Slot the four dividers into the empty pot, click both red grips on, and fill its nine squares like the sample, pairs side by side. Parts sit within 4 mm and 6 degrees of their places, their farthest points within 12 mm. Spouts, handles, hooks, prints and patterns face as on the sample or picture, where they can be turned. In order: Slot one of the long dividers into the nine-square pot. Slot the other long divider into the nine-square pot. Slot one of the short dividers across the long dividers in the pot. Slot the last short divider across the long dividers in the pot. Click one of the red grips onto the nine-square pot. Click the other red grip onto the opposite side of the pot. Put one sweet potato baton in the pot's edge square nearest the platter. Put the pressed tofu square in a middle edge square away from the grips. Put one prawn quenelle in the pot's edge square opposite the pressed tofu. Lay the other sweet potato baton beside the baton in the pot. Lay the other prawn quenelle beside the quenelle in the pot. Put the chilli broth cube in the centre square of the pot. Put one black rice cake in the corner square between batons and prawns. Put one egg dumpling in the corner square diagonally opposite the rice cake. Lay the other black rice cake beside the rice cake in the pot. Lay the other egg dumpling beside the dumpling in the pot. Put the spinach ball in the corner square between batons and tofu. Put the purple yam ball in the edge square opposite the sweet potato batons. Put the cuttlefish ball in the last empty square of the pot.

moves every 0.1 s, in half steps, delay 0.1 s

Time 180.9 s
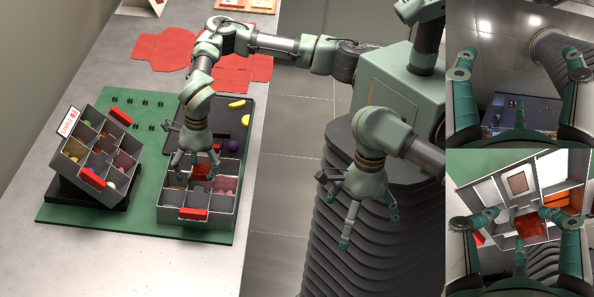C536 R494784610500600500582500557073t500453647i538522647m463522647e510717679 L580737513500600500446500584142t500582647i571459647m429459647e642694482

hold
hold
R502498502
hold
R502498502
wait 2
R502506502502502500500
R502516502502504500500
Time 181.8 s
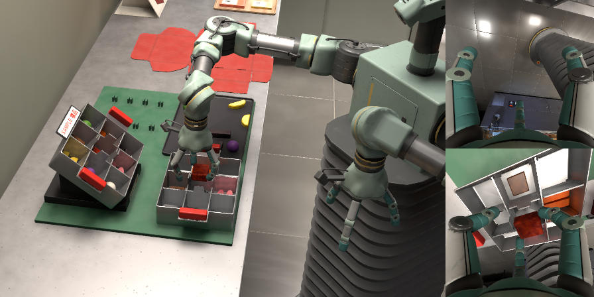C536 R494785611500600500582500557073t500453647i538522647m463522647e510717679 L580737513500600500446500584142t500582647i571459647m429459647e642694482

R502524502
R504526501
R504520501500502498500
hold
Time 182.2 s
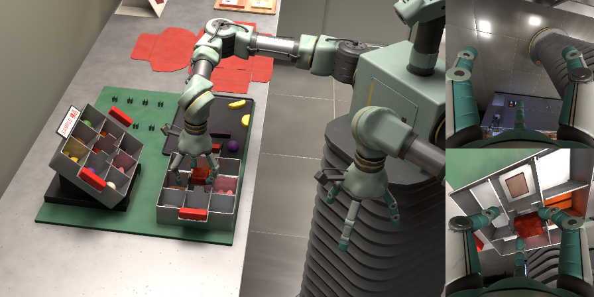C536 R494789611500600501583500556073t500453647i538522647m463522647e510719679 L580737513500600500446500584142t500582647i571459647m429459647e642694482

hold
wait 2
Rt500496500i503502500m497502500
hold
Rt500496500i503502500m497502500
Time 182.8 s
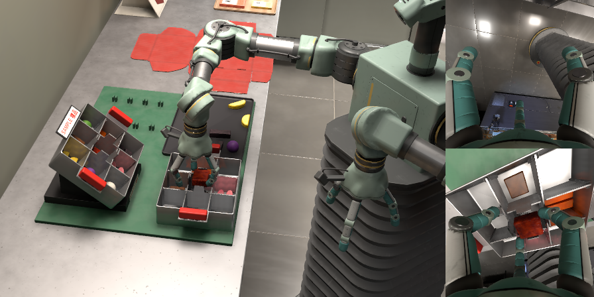C536 R494789611501600501583499555076t500452647i539523647m461522647e510720678 L580737513500600500446500584142t500582647i571459647m429459647e642694482

Rt500496500i503502500m497502500
Rt500496500i503502500m497502500
Rt500496500i503502500m497502500
Ri503502500m497502500
Rt500498500i503502500m497502500
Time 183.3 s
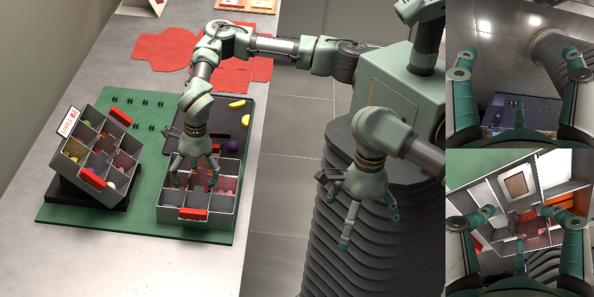C536 R494789611501600501583499555089t500445647i544526647m456526647e510720678 L580737513500600500446500584142t500582647i571459647m429459647e642694482

Ri503502500m497502500
Rt500499500i503502500m497501500
Rt500499500i503501500m497501500
Ri503501500m497502500
Ri503502500m497502500
Rt500499500i503502500m497502500
R502496502t500496500i504502499m496502499
R502488502t500487500i511506499m489506499
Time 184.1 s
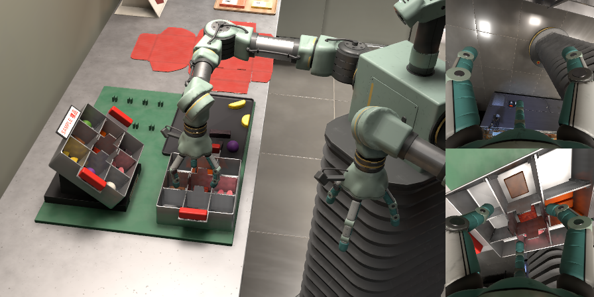C536 R494789611501600501583499555098t500443647i550529647m451529648e510720678 L580737513500600500446500584142t500582647i571459647m429459647e642694482

R504478501500502502500t500484500i515509499m484509499
R516470499500510502500t500486500
R529466496500522502500t500491500
R544472495500532500500m498501500
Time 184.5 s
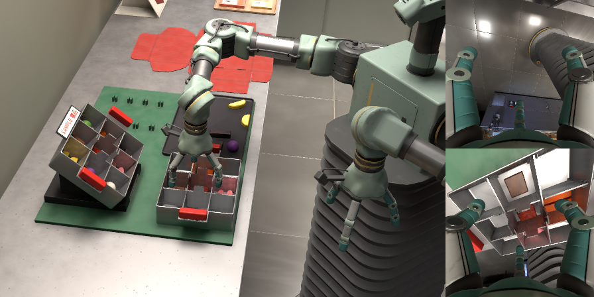C536 R495787611500600500585500553132t500426647i564537647m435537647e510718679 L580737513500600500446500584142t500582647i571459647m429459647e642694482

R548478494500538500500t500499500
R542490494500532500500i501500500
R531498496500524500500
R519502498t500501500
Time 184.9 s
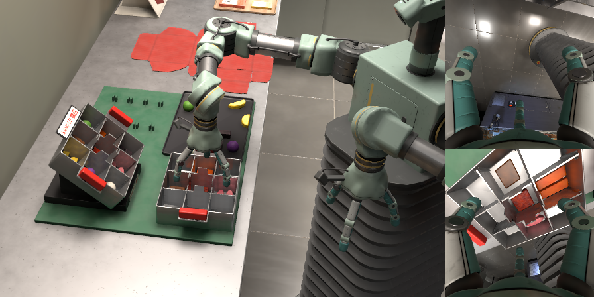C536 R501784610500600500593500537136t500424647i565538646m434538647e510718679 L580737513500600500446500584142t500582647i571459647m429459647e642694482

hold
hold
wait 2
R504486503t500508500i492495500m507496500
R504476511500496500500t500511500i489494500m510494500
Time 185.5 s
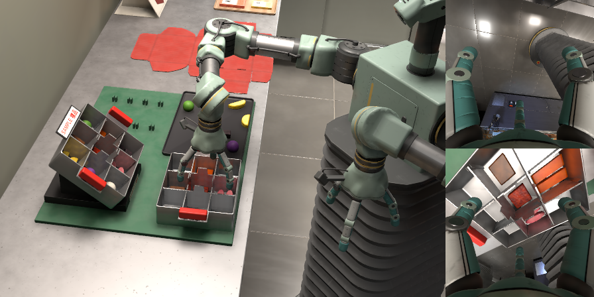C536 R503784609500600500594500533135t500425647i566538646m435538647e510718679 L580737513500600500446500584142t500582647i571459647m429459647e642694482

R506464532498488500500t500510500i489494500m510494500
R509460557500478500500t500506499i489494500m510494499
R513468586500466500500t500504500i489494501m510494500
R516480608500456500500t500505500i489494500m510494500
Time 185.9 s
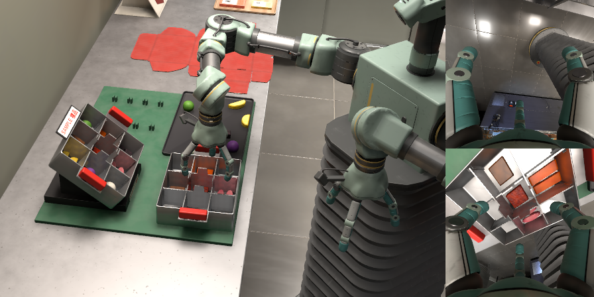C536 R503779614500600500592500540105t500437647i551530646m448530646e512715686 L580737513500600500446500584142t500582647i571459647m429459647e642694482

R518494620500450500500t500507500i490494500m511494500
R517504624500448500500t500508500i490494500m511494500
R517510624500448500500t500509500i490494500m510494500
R517514624500448500500t500509500i490494500m510494500
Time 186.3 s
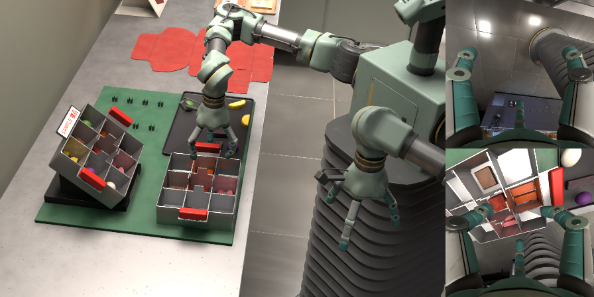C536 R506779633500600500578500562081t500445647i539523647m460523646e520716704 L580737513500600500446500584142t500582647i571459647m429459647e642694482

R519514625500448500500t500509500i489494500m510494500
R519514626502448500500t500511500i490494500m510494500
R519514626502448500500t500512500i495497500m504498500
R519514626502448500500t500512500i496498500m504498500
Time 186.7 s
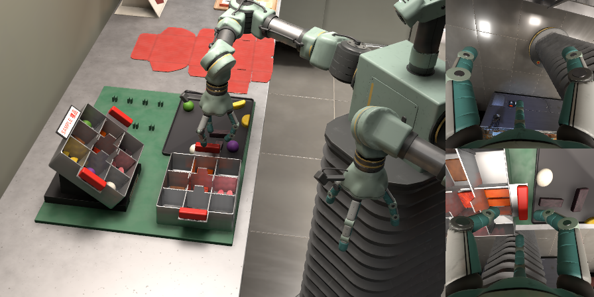C536 R508781652500600500558500581054t500458647i527516647m472516647e532719721 L580737513500600500446500584142t500582647i571459647m429459647e642694482

R519516625500448500500t500509500i499499500m501500500
R519516625500448500500t500507498i488493496m512493496
R519522623500448500500t500503500i499499500m502499500
R518528620502448500500t500508498i492495497m508495497e596538559
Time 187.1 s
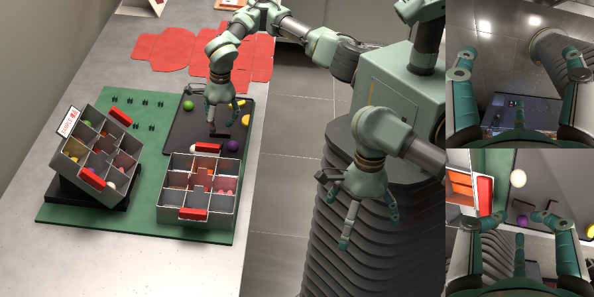C536 R510784672500600499533501594037t500469646i521512645m478513645e548725735 L580737513500600500446500584142t500582647i571459647m429459647e642694482

R516540608502454500500t500516494i485491492m515491492
R514548589502462500500t500500501i504502501m497502501
R510548559500474500500
R507538534500484500500i512507505
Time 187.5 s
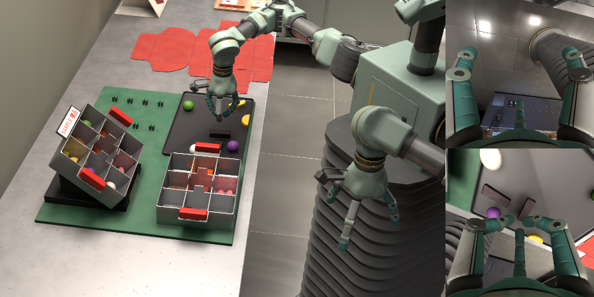C536 R512791688500600500510500599024t500477645i516509643m484510643e560729741 L580737513500600500446500584142t500582647i571459647m429459647e641694482

R505524515
R503512507m498501501
hold
R502500500
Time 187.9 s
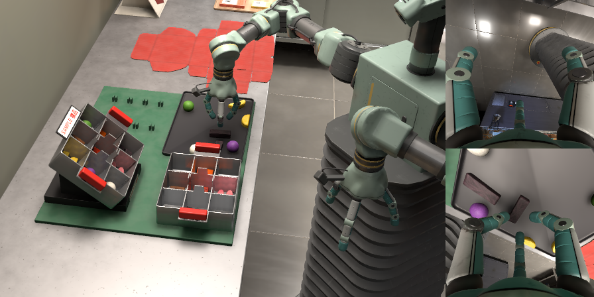C536 R512795691500600500505500600040t500471647i524514647m476514646e561730742 L580737513500600500446500584142t500582647i571459647m429459647e641694482

hold
hold
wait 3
R503496496
hold
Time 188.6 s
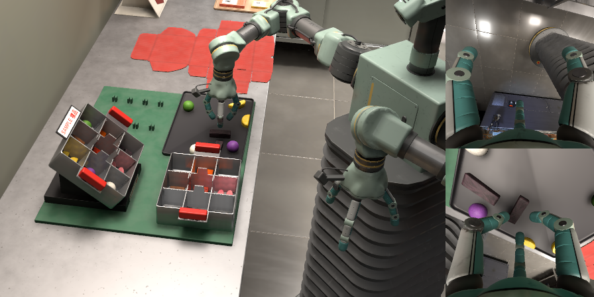C536 R512795691500600500505500600040t500471647i524514647m476514647e561730742 L580737513500600500446500584142t500582647i571459647m429459647e641694482

hold
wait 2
R504508501
R504520501502500500500
R504540501
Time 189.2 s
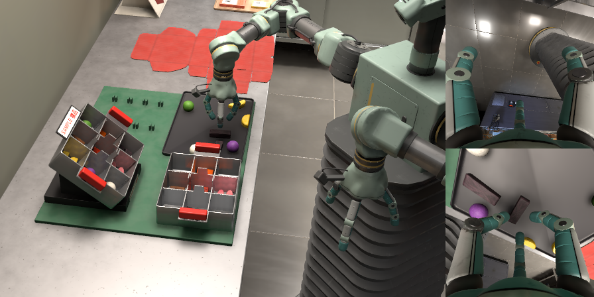C536 R512795691500600500505500600040t500471647i524514647m476514647e561730742 L580737513500600500446500584142t500582647i571459647m429459647e641694482

R504554501
R504554501
R502544498500502502500
R502526498
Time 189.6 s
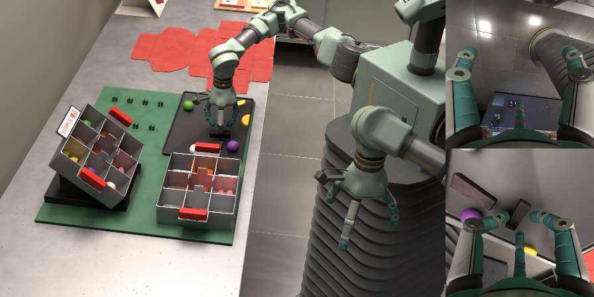C536 R513803691500600501505499600040t500471647i524514647m476514647e560729741 L580737513500600500446500584142t500582647i571459647m429459647e641694482

hold
hold
hold
hold
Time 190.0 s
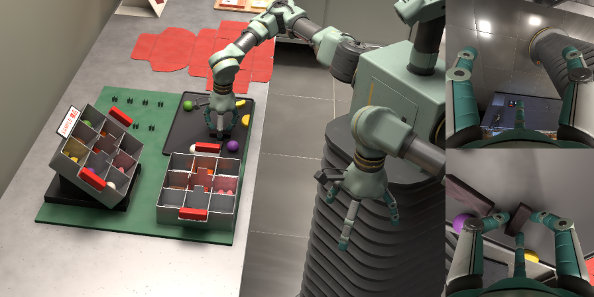C536 R513807691500600500506500600040t500471647i524514647m476514647e559729741 L580737513500600500446500584142t500582647i571459647m429459647e641694482

Rt500506500i496498500m504497500
hold
Rt500506500i496498500m504497500
Rt500502499i498499499m502499499
Rt500504498i496498498m504498498
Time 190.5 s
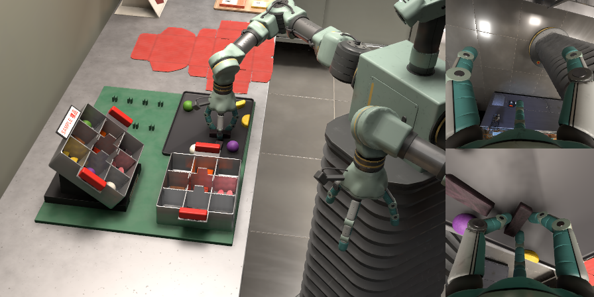C536 R513807691500600500506500600031t500477647i520512646m480512646e559729741 L580737513500600500446500584142t500582647i571459647m429459647e641694482

hold
Rt500505499i496497499m504497499
hold
Rt500504499
Ri498497499
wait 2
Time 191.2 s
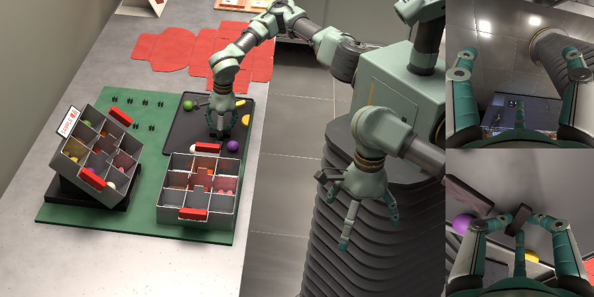C536 R513807691500600500506500600028t500478647i519512646m481512646e559729741 L580737513500600500446500584142t500582647i571459647m429459647e641694482

R502490500
R502480500
R503458496500498500500e502502500
R504434493500494500500e502502500
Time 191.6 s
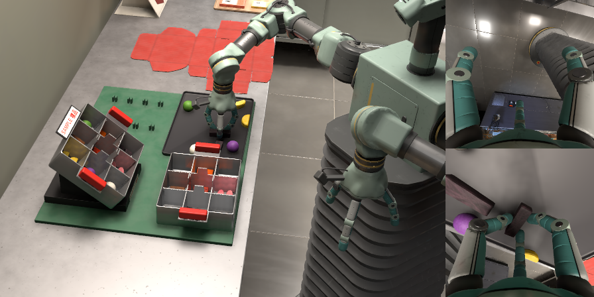C536 R513805691500600500506500600028t500478647i519511646m481512646e560729741 L580737513500600500446500584142t500582647i571459647m429459647e641694482

R506418473500480500500e487496493
R509418445500460500500e466486485
R511426417500440500500t500504498i498497499m501497499e441476471
R514438395500426500500e421472457
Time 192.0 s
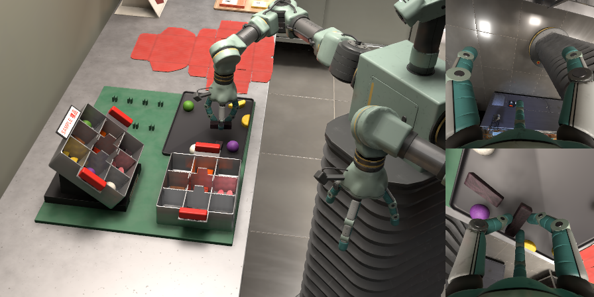C536 R513795688499600500498500600028t500478647i519511646m481512646e559729741 L580737513500600500446500584142t500582647i571459647m429459647e641694482

R514448384500418498500
R515456379500414498500
R517458379500414500500
R517460379500414500500
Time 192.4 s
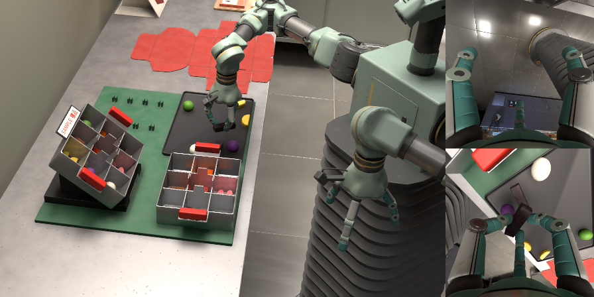C536 R515786669500600500452500588028t500478646i519511646m481511646e543723731 L580737513500600500446500584142t500582647i571459647m429459647e641694482

R517460379500414500500e405454409
R515462379500414500500e406454401
R515466380500414500500e413454396
R514476382500416500500e420458391
